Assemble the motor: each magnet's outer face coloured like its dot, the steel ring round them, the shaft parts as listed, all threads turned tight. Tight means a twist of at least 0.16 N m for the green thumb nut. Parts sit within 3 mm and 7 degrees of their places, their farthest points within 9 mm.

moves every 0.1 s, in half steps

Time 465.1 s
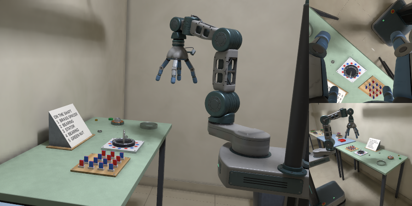C510 R533533618500600500477500403160t500407658i593500658m500593658r407500658e579486565

hold
Ri503500499r497500499
Ri511500495r489500495
Ri518500490r482500490
Ri521500487r479500487
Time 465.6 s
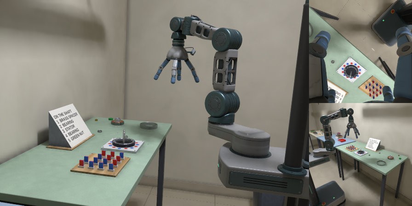C510 R533533618500600500477500403160t500407658i603500653m500593658r397500653e579486565

hold
Ri512500491r488500491
Ri509500493r491500493
Ri507500494r493500494
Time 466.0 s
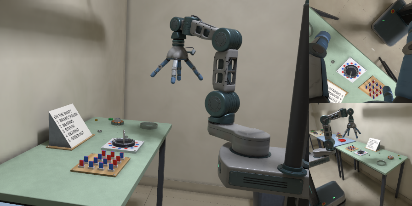C510 R533533618500600500477500403160t500407658i622500640m500593658r378500640e579486565

Rt500501500m500499500
R494496493t500512500i501500499m500488500r499500499
R485490483
R469488466t500511499m500489499
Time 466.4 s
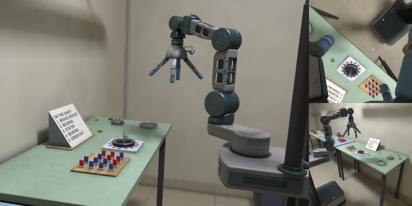C510 R531532615500600500477500403145t500418658i624500638m500582658r376500638e579486565

R452490448t500511499m500490499
R439494432t500512500m500489500
R430496422t500512500m500488500
R426498418500498500500t500513500m500488500
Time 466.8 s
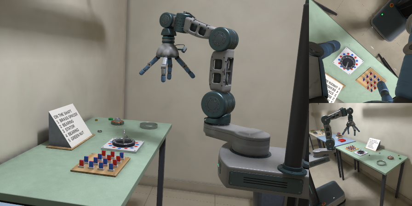C510 R518531601500600500477500403117t500433657i624500638m500569658r376500638e575486560

R424500417t500512500m500488500
R426500418t500512500m500488500
R426500418t500512500m500488500
R426500418t500512500m500488500
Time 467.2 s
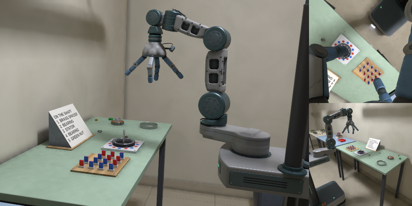C510 R503531583500600501477501403087t500449657i624500638m500555658r376500638e567486556

R426500418499498502500t500512500m500488500
R427502418t500512500m500488500
R429504421t500512500m500488500
R434520428498498499500t500512500m500487500
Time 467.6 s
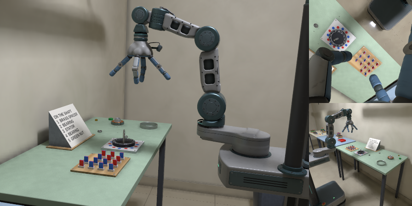C510 R488531566500600500478500402057t500464658i624500638m500541658r376500638e556487551

R442542435t500512500m500487500
R453568446499498502500t500512500m500487500
R461586458t500512500m500487500
R472600469t500505500m500487500
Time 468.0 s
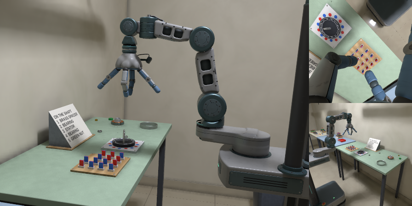C510 R478547556500600500479500402027t500480658i624500638m500525658r376500638e550488548

R479606476t500506500m500494500
R485608483m500494500
R490608487499498502500t500504498i499500501m500494497r501500501
R492610493t500509495i495500504m500485493r505500504
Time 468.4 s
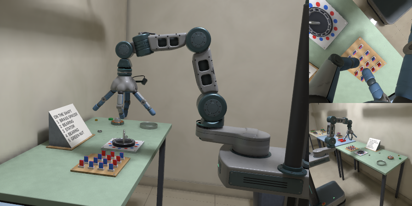C510 R475566552500600500480500402015t500484657i624500638m500518657r376500638e546489547

R495610496t500499500i500500499m500499500r500500499
R497604497t500497502i502500498r498500499
R499594497
R500574500i501500499
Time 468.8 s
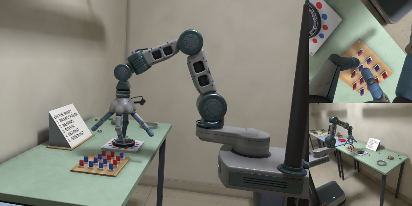C510 R474590551500600500480500402013t500484657i624500638m500516657r376500638e539491547

R501550503
R501526503
R500510500
hold
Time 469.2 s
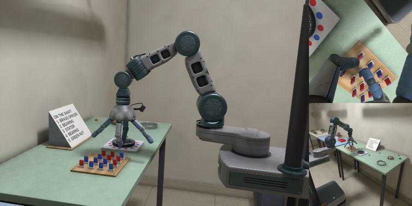C510 R474596551500600500480500402014t500484657i624500638m500516657r376500638e536493547

hold
hold
R502510501
R502524501
R502532501
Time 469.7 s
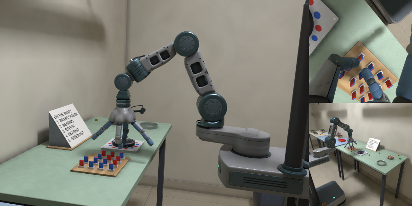C510 R475599551500600500480500402014t500484657i624500638m500516657r376500638e535493548

R500532500
R500528500
R500522500
R502518501
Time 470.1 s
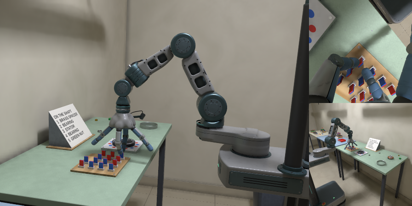C510 R475604551500600500480500402014t500484657i624500638m500516657r376500638e532495548

R500516500
R500516500
R500514500
R500508500
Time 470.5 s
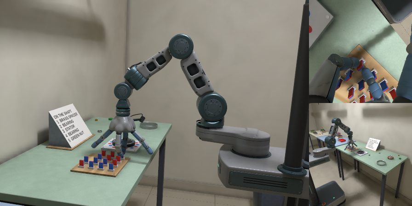C510 R475607551500600500480500402014t500484657i624500638m500516657r376500638e530496548

hold
hold
Rt500505500m500496500
hold
Rt500505500m500495500
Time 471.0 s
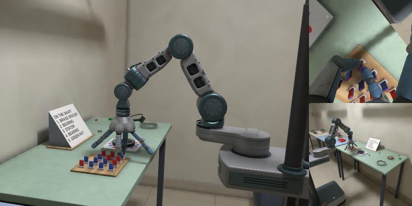C510 R475608551500600500480500402008t500487657i624500638m500514657r376500638e530496548

Rt500505500m500495500
Rt500505500m500495500
Rt500502499m500497499
Rt500504497i499500502m500493495r503500502
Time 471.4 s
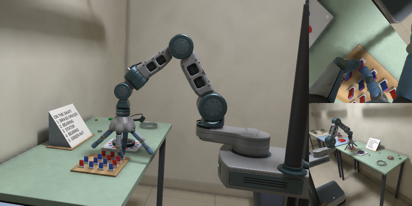C510 R475607551500600500480500402003t500490658i624500638m500512659r376500638e530496548

Ri496500504m500492494r506500506
Rt500506497i493500506m500491495r507500506
R500490500i493500506m500491496r507500505
R502480501i493500505r507500505
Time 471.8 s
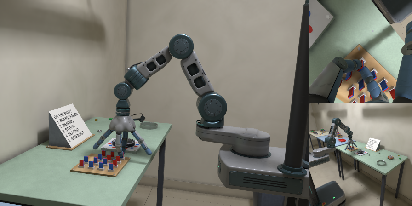C510 R475607551500600500480500402002t500490657i618500643m500511657r383500644e530496548

R502466505i493500505r507500505
R503460514498504499500i493500505r507500505
R505460535496516500500i493500505r507500505
R508468553496526500500i493500505r507500504
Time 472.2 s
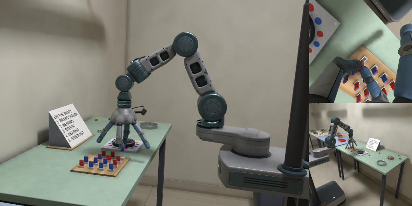C510 R475599556499600498473498404002t500490657i609500650m500511657r392500651e535493550

R512476565493532501500
R512486570492534503500
R514492573492534503500i500500499r502500501
R514496573492534503500
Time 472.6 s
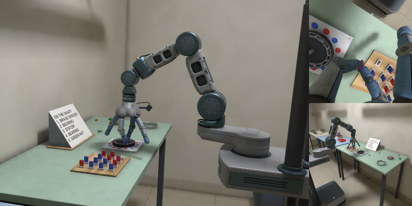C510 R478596570496600493450492413002t500490657i605500652m500511657r397500653e539493557

R514500573494534504500i499500500
R514500573493536506500i497500502
R514500571493536506500
R514500573495534507500
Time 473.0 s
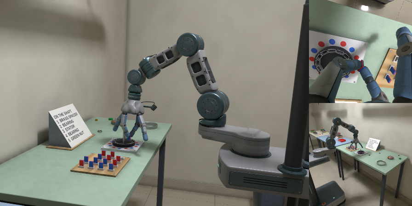C510 R480596585491599490430486430002t500490657i603500653m500511657r397500653e542493566

R514500573495534507500
R512502570495534507500
R514504571495534507500
R513506568496530505500
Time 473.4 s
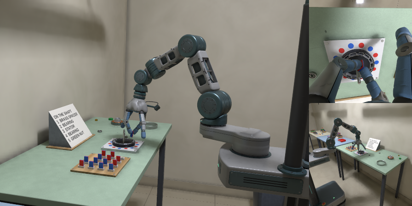C510 R482596598484598490418481447002t500490657i602500654m500511657r397500653e544494573

R510510556498520504500
R506514539499510502500
R503518519
R502520505
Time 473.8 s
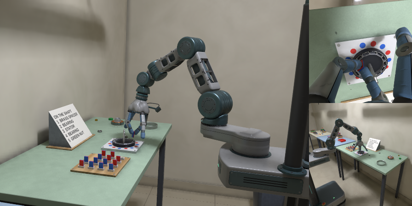C510 R484600607482598490413479455002t500490657i602500654m500511657r397500653e544496579

R502514501502500501500
hold
hold
R501508498
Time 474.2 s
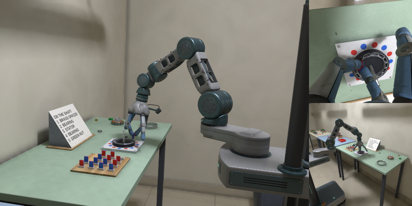C510 R484601607482598491413479455002t500490657i602500654m500511657r397500653e544496579

R502518501
R502520501499500502500
R502514501
R498510499498502506500
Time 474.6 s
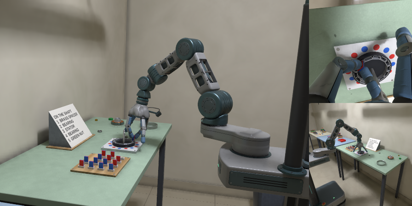C510 R484604607480598490413478455002t500490657i602500654m500511657r397500653e543497580

R496508498495502507500
R496506498495500507500
R496504498497498507500
hold
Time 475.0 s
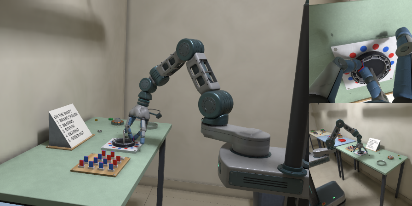C510 R483605607476596488415473456002t500491657i602500654m500511658r397500653e544498582

R498504499499500502500
hold
hold
Rt500504499m500493497
